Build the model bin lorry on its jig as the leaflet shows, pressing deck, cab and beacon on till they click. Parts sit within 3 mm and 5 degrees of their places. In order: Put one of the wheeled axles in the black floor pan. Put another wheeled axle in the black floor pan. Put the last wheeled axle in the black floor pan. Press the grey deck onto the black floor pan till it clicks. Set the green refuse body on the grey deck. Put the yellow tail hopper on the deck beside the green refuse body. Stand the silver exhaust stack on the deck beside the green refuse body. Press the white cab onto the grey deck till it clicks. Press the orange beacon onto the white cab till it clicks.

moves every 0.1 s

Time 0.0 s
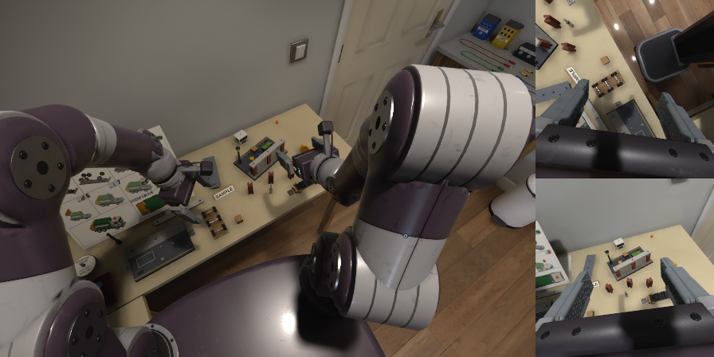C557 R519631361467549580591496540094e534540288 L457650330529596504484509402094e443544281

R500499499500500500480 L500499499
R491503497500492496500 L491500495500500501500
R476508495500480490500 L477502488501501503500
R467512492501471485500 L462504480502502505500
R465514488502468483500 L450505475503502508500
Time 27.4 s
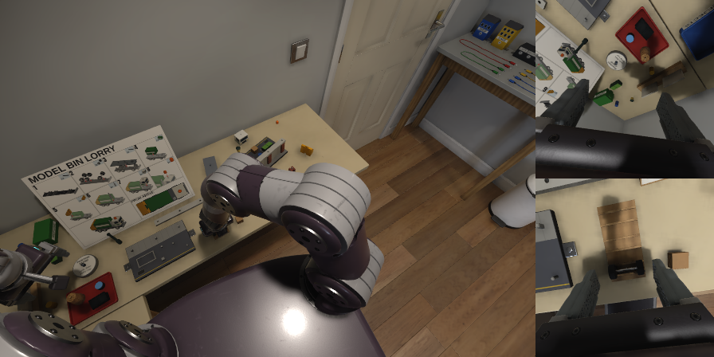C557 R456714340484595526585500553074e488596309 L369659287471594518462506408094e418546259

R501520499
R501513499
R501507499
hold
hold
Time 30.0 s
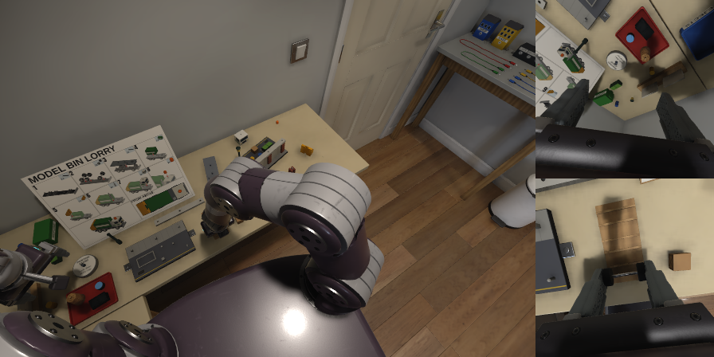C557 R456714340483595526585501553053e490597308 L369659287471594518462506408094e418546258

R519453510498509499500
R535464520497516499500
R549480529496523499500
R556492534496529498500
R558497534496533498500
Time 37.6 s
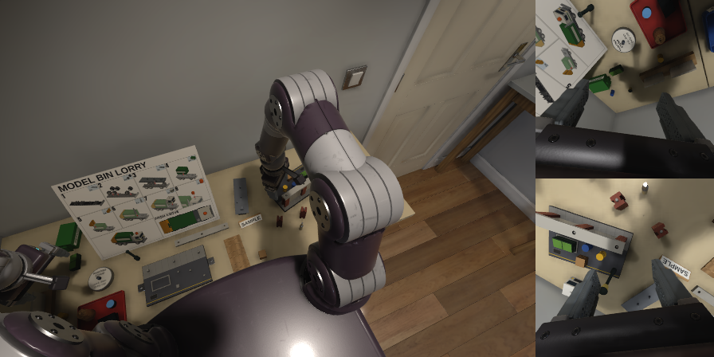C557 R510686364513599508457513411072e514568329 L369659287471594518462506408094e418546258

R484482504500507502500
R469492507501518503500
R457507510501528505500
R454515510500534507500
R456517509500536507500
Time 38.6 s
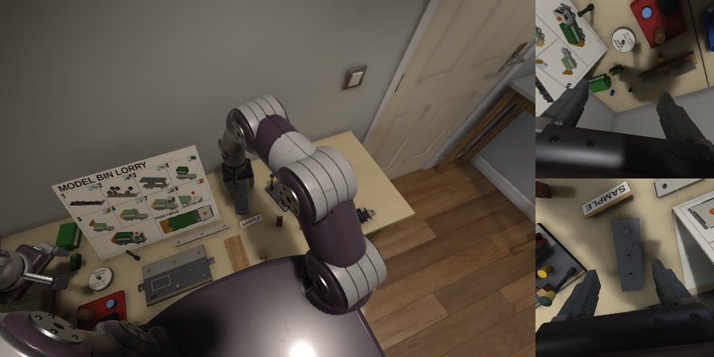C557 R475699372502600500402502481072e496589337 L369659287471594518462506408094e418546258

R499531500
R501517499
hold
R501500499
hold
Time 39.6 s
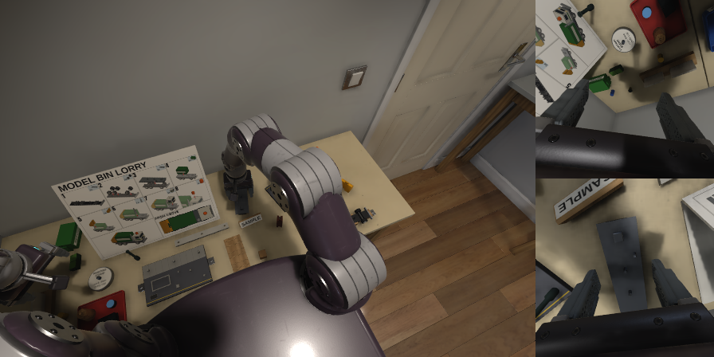C557 R474717373500600500401500487072e495602340 L369659287471594518462506408094e418546258

R501521500
R501514499
R501507499
R501502499
hold
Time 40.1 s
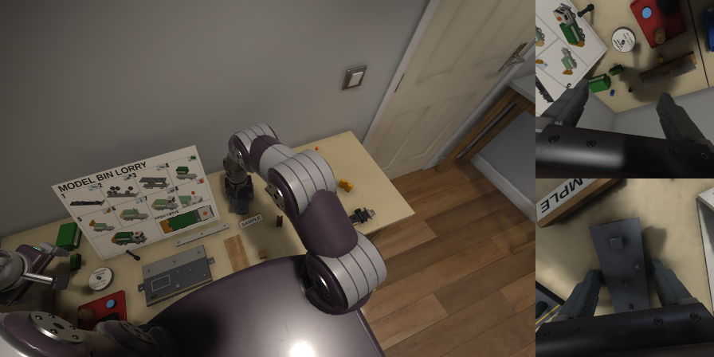C557 R474724373500600500401500487072e494608341 L369659287471594518462506408094e418546258

hold
R501501499500500500460
R501501499500500500460
R501501499500500500460
R502501499500501500490
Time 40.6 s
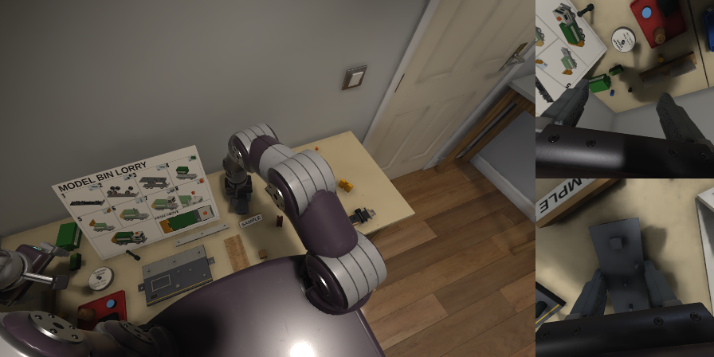C557 R474724373500600500401500487051e494608341 L369659287471594518462506408094e418546259

R502501499500501500490
R502501499500500500490
hold
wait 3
R501486500
R501469500
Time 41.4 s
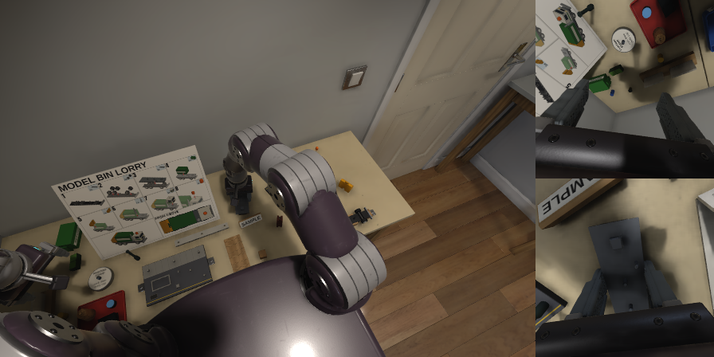C557 R474722373500600500401500487051e494606340 L369659287471594518462506408094e418546258

R501451500
R502441498499499500500
R506436496499494500500
R514438492499489500500
R532455483499483499500
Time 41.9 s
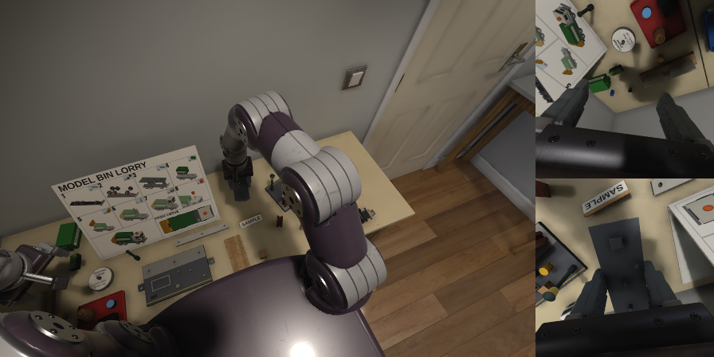C557 R475696372499600501402499482051e499581334 L369659287471594518462506408094e418546258

R549475474499478499500
R558489469499474499500
R560496468500471499500
R561499468500469499500
R561500469499468499500
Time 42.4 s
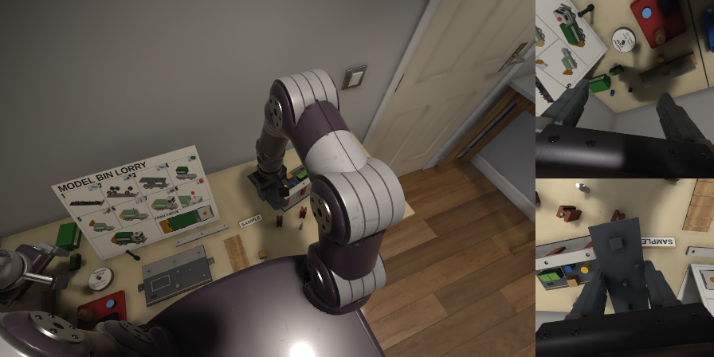C557 R505686357499600501423500436051e515567327 L369659287471594518462506408094e417546258

R562499472499467499500
R563499478500466499500
R566499487500466499500
R567500495500467499500
R568500500500468499500
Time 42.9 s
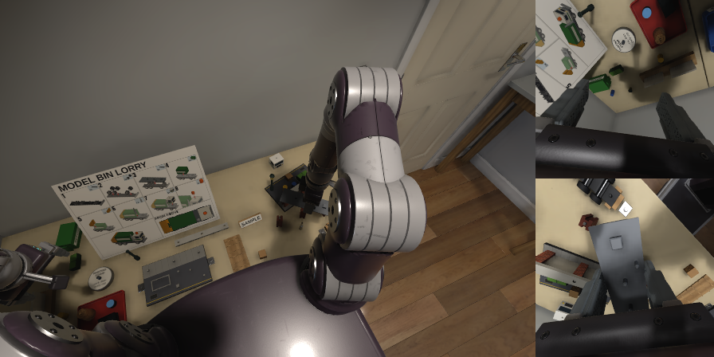C557 R538687348499600500474500404051e537564325 L369659287471594519461506408094e417546259

R568500502500469499500
R568500503500470499500
R566503503500473498500
R558518502500476498500
R546534501501480499500
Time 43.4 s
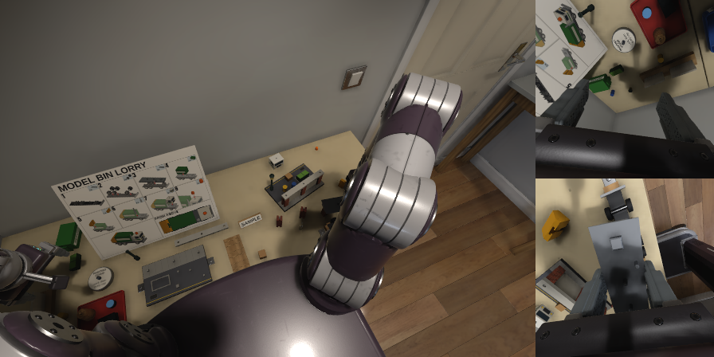C557 R569688350499600500520500402051e558569326 L368658287471594518462506408094e417546259

R527545500501487499500
R511547500501494498500
R501541499500497499500
R499530499
R499515499
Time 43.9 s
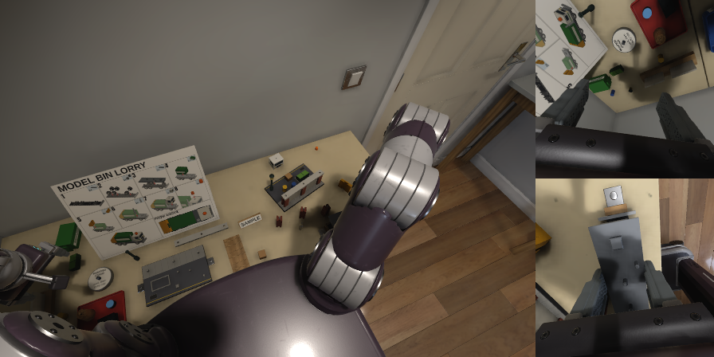C557 R578711350499600499537499407051e567588332 L368658287471594518462506408094e417546258

R500504499
hold
hold
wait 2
R499499499
hold
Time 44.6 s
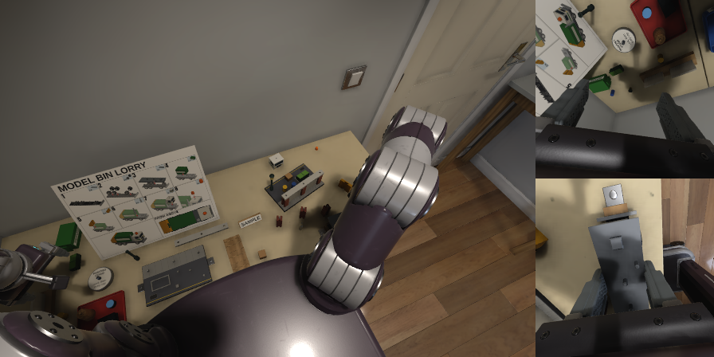C557 R578713350500600500537500407051e567590333 L368659287471594518462506408094e417546258

hold
hold
R500503498
R500508496
R500510497
R500510498
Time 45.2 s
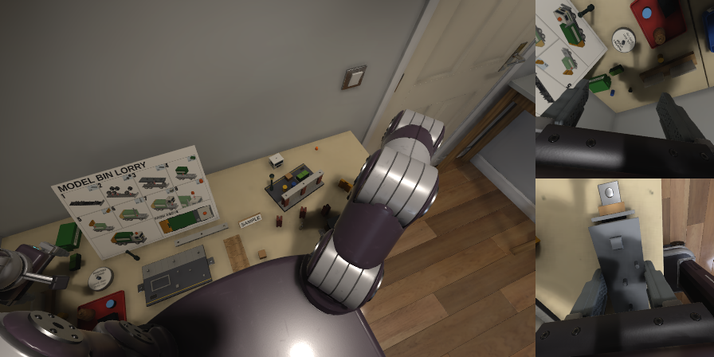C557 R578717350500600499537500407051e568592333 L368658287471594518462506408094e417546259

R500508499
R499506499
R499506499
R499508499
R499510499
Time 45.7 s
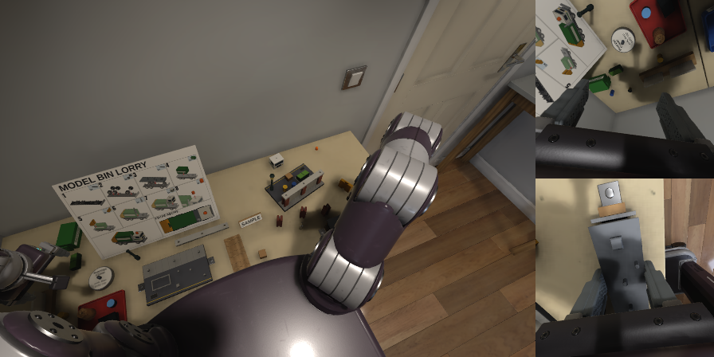C556 R579718351500600500537500407051e569594335 L369659287471594519462506408094e417546260

R499512499
R499514498
R499516499
R499518499
R499520499
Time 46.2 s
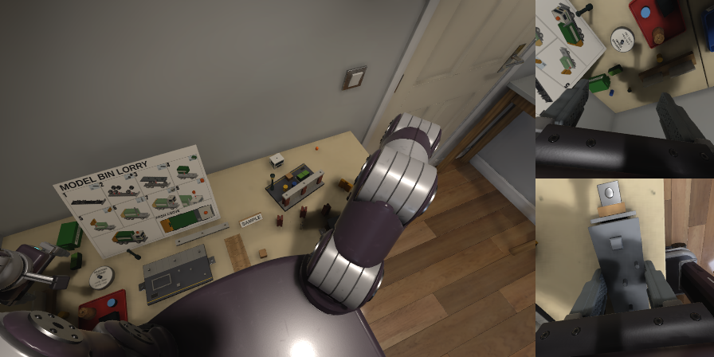C556 R580719351501600500537500407052e569595336 L369659288471594519462507408094e418546260

hold
R499518499
hold
hold
R499509498e499507497
R499503498
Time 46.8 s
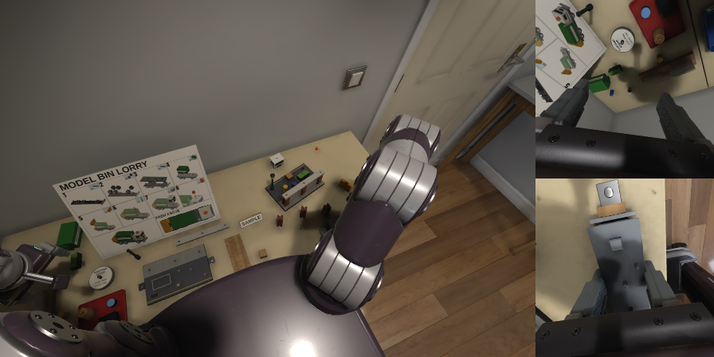C556 R580719351500600500537500407051e569596335 L369659287471594519462507408094e418546260

R499499499
R499496499
hold
hold
hold
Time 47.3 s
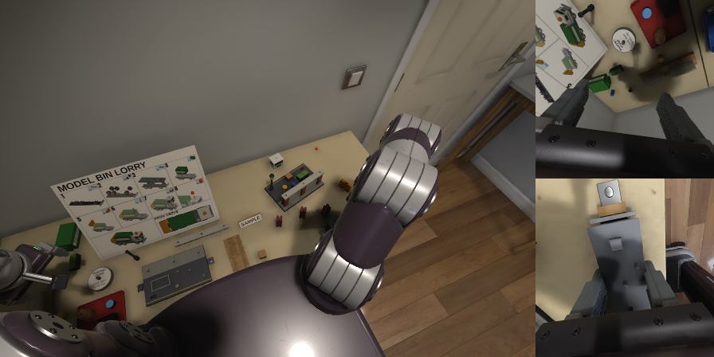C557 R578718349500600500537500407051e567594333 L368658287471594518462506408094e417546258

hold
R500500499 L487508504500504500476
R500501499500500501513 L473517509500508500500
R499501499 L460525514499513500500
R499498499 L452530517499518500500
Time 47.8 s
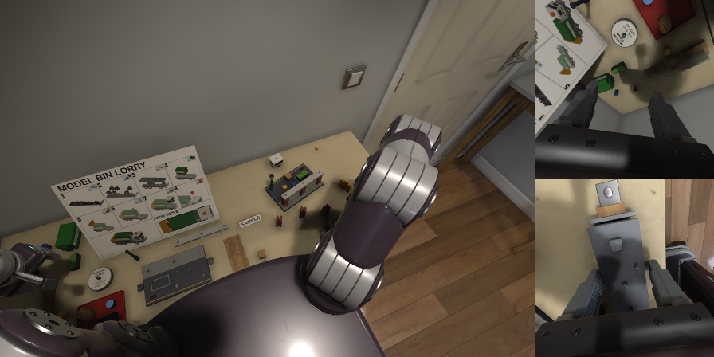C557 R578719350499600500537500407064e568595333 L358664291474594521452506413070e409554261

R499487499 L448533521500523501500
R500473499501500499500 L448534526500527502500
R500460500503500498500 L454535534501528503500
R501453502506500496500 L462536541502529503500
R502452504512499492500 L470534549502528504500
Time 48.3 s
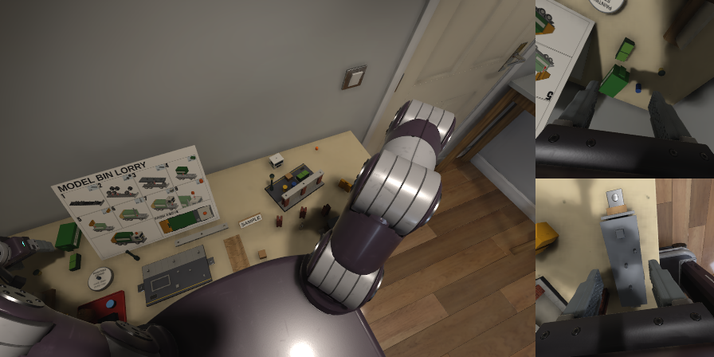C557 R579704350502600505537503407064e565581328 L334683306484594530417504445070e388581269

R503456506516499490500e476465465 L477533553503526504500e487531515
R503464505514500491500 L481531551503521504500
R503474503509500494500 L483529545503516503500
R502486502505500497500 L489525533502511503500
R502495501 L494520521502506502500
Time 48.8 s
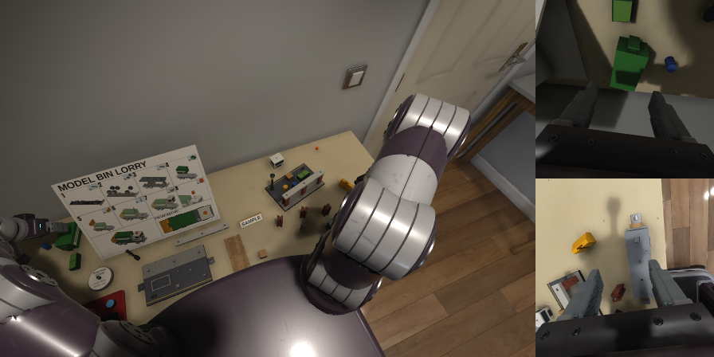C557 R580686353516596525539517409064e556569314 L325699330492593537403501477070e380607281

L498511511
Re500501501 L500503504501501501500e503514500
hold
hold
hold
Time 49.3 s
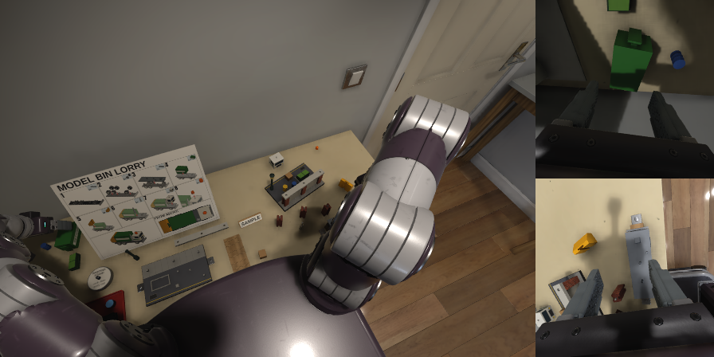C557 R580686353516596525539517409064e555568313 L323701333492592538402500479070e379613281

hold
R501500499
L501504499
L500513498
L500521498
L501525498
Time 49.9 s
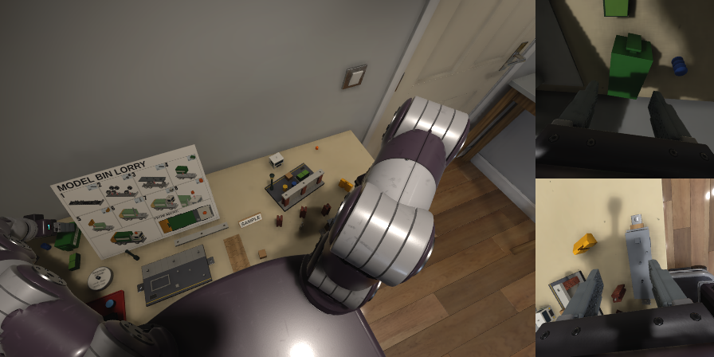C557 R580686353516596525539517409064e554569313 L323707333492592538402500479070e379618281

L500522499
L500516499
L501510499
hold
hold
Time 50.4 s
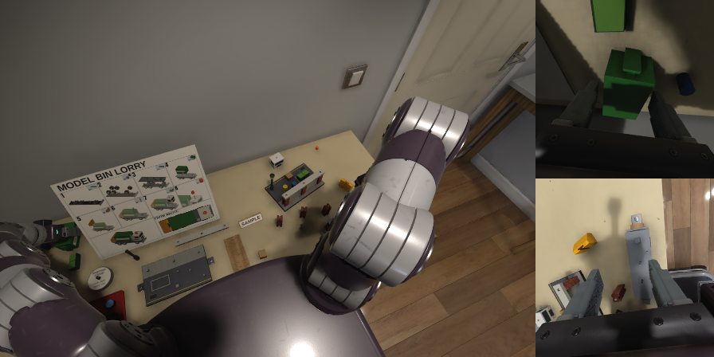C557 R580686353516596525539517409064e555569313 L323715333492592538402500479070e379626281

hold
hold
L501499499500500500460
L501499499500500500460
L501499499500500500460
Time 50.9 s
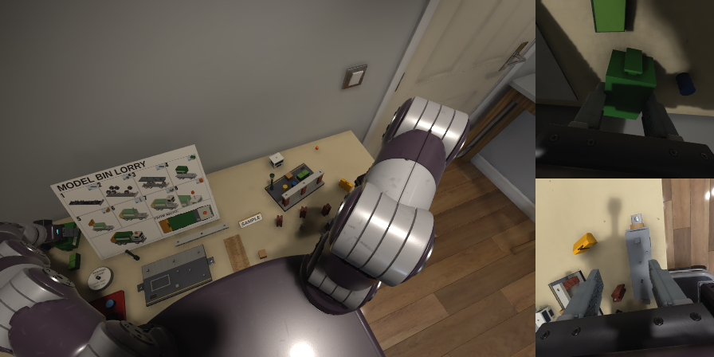C557 R580686353516596525539517409064e554569313 L323715333492592538402500479049e379626281

L501499500500500500490
L501499500500500500490
L501499499500500500490
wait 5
L500485499
L500469499
L502453497500501500500
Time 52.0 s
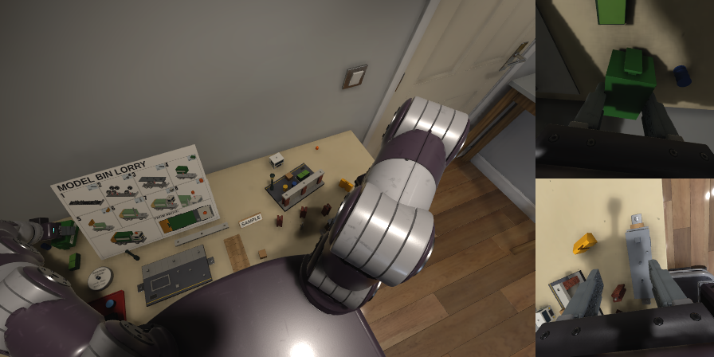C557 R580686352516596525539517409064e555569313 L323711333492592538402500479049e379620281

L505446492500502500500
L513452476499504500500
L522465458499507500500
L527477447499509499500
L530483444499510499500
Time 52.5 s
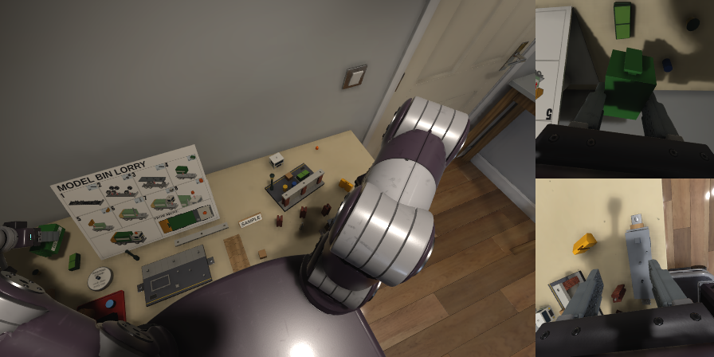C557 R580686352516596525539517409064e554569313 L331689318494592539401499488049e383593272

L537486449498511499500
L545486457498511499500
L554486469499511499500
L559487479499510499500
L556488485499509499500
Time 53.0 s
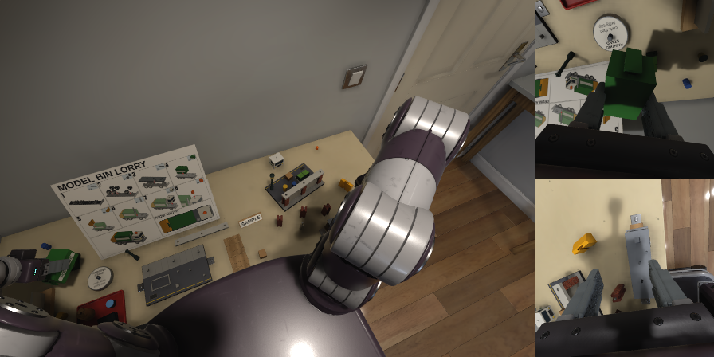C557 R580686353516596525539517409064e555569313 L355682298501593537400499507049e396576261

L549489488499507499500
L540492491500505499500
L530494493500503499500
L516497496500502499500
L506499498
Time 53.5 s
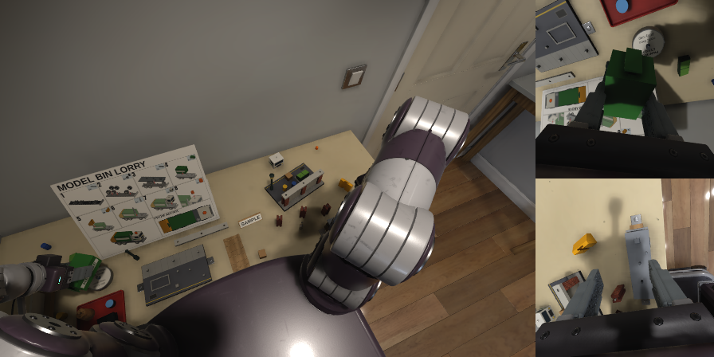C557 R580686353516596525539517409064e554569313 L373678294505593537401499515049e407568258

hold
hold
hold
hold
B500498499
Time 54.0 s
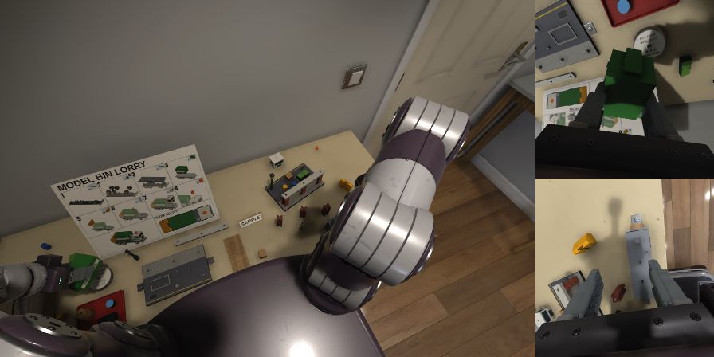C557 R580686353516596525539517409064e554569313 L374679294505593537401500515049e407568258

B499493496
B498486491
L502498500 B497479485
B496471480
B495464476
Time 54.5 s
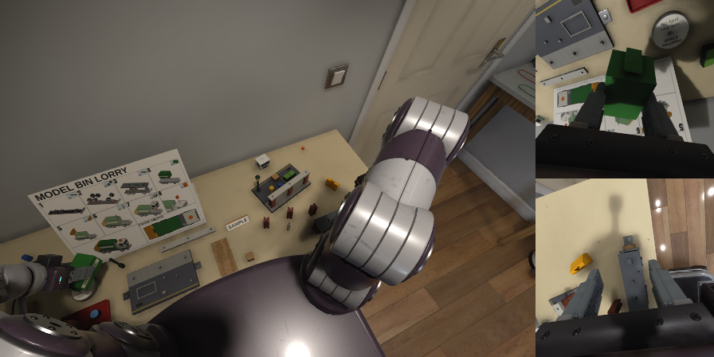C557 R580686353516595525539517409064e553569313 L374679294506593537401500515049e406568257

B494458472
B493452468
B492446464
B491442461
B490438458
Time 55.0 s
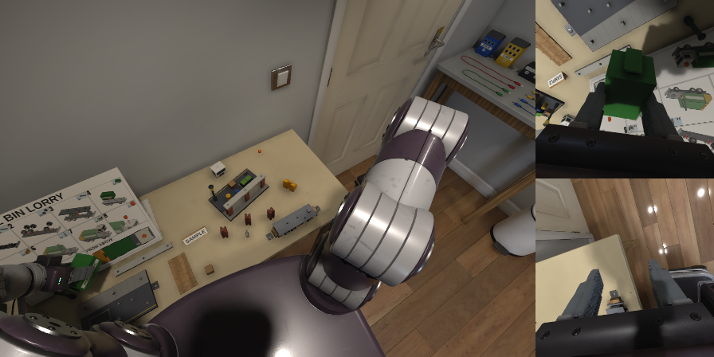C557 R580686353516595525539517409064e555569313 L374679294506593537401500515049e408568258

B489434455
B489431454
B489429453
B488428451
B488428451
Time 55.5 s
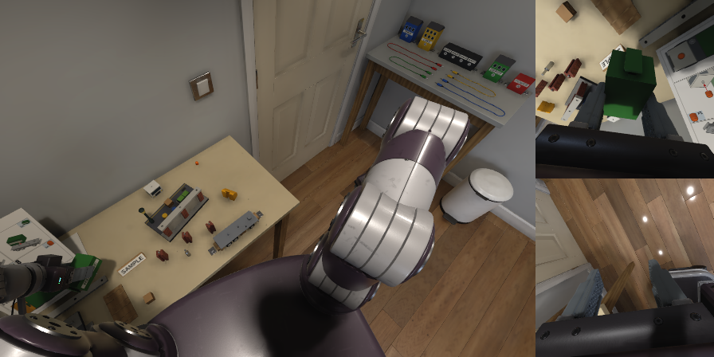C557 R580686352516596525539517409064e549569312 L373679294505593536401500515049e403568255

B488428452
B489429453
B489431453
L500499499 B489434455
B490438458
